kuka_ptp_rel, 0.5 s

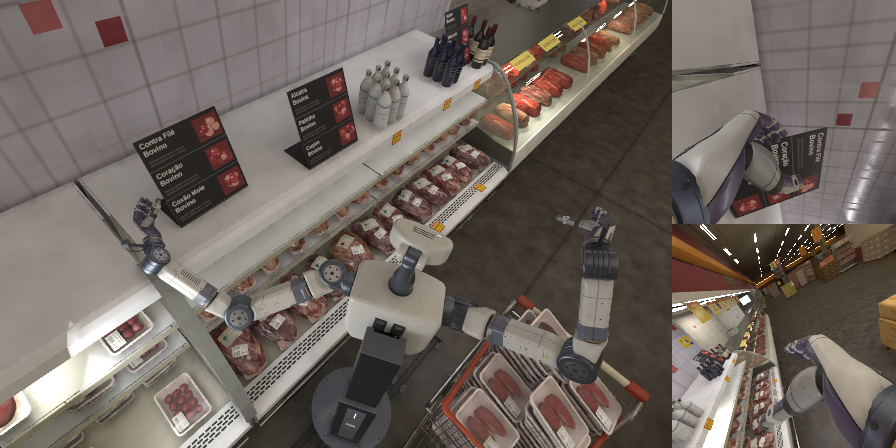R joints 45 120 33 97 106 -90 97, 257 -411 493, 82 42 -38, 49 -87 10, 96, tips 15 -12 123, 21 106 124, 4 106 125, -13 107 122, -28 104 102. L joints 117 132 -61 64 116 -50 74, 62 892 235, 89 11 44, -10 -90 42, 63, tips 15 -8 124, 21 -86 126, 4 -85 126, -12 -86 122, -27 -88 109. Torso joints 932. Base. Camera -630 98 1235, 63 13 -77, 29 -95 8

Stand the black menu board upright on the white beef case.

R: PTP_REL {A1 0.16, A2 -0.06, A3 0.01, A4 -0.05, A5 0.01, A6 -0.15, A7 -0.08}
L: PTP_REL {A1 -0.56, A2 3.30, A3 0.86, A4 4.85, A5 -0.36, A6 -0.08, A7 3.17}
L: GRIP(63.4)
